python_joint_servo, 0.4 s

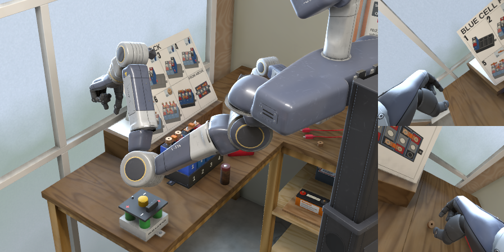R joints 24 49 -22 45 20 -55 -6, 688 -332 60, 0 0 -100, 100 -6 0, 16, tips 15 25 124, 15 69 125, 6 44 74, -10 40 66, -21 39 59. L joints 45 63 -38 96 33 -105 24, 547 333 324, 0 0 -100, -97 -26 0, 14, tips 15 -26 125, 15 -67 125, 6 -44 74, -10 -40 66, -22 -39 59. Torso joints 632. Base. Camera -666 954 1085, 68 -51 -52, -60 -80 1
right.servo_j([0.414, 0.858, -0.389, 0.778, 0.357, -0.955, -0.103])
right.gripper.move(0.016)
right.move_thumb(0.015, 0.025, 0.124)
right.move_index(0.015, 0.069, 0.125)
right.move_middle(0.006, 0.044, 0.074)
right.move_ring(-0.010, 0.040, 0.066)
right.move_little(-0.021, 0.039, 0.059)
left.servo_j([0.789, 1.099, -0.668, 1.671, 0.581, -1.835, 0.427])
left.gripper.move(0.014)
left.move_thumb(0.015, -0.026, 0.125)
left.move_index(0.015, -0.067, 0.125)
left.move_middle(0.006, -0.044, 0.074)
left.move_ring(-0.010, -0.040, 0.066)
left.move_little(-0.022, -0.039, 0.059)
torso.move(0.632)
base.move(0.000, 0.000, 0.000)

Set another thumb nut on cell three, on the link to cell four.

right.servo_j([0.411, 0.855, -0.389, 0.770, 0.356, -0.943, -0.104])
right.gripper.move(0.017)
right.move_thumb(0.014, 0.025, 0.124)
right.move_middle(0.006, 0.043, 0.074)
right.move_little(-0.021, 0.039, 0.060)
left.move_thumb(0.016, -0.026, 0.125)
left.move_little(-0.021, -0.039, 0.059)
